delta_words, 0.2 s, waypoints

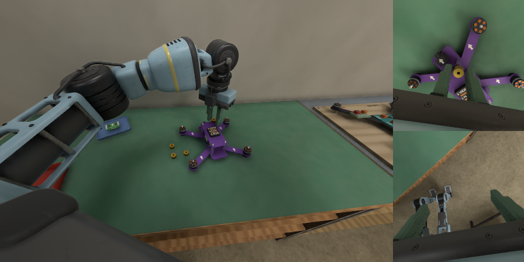R 394 176 21, 0 100 0, 95 0 -33, 110. L 65 304 385, 0 100 -1, 79 0 -61, 26. Base. Head 19 44. Camera 382, 0 69 72, 100 0 0

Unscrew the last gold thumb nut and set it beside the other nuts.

L right 0 tipaway 0 close 11 B500500500
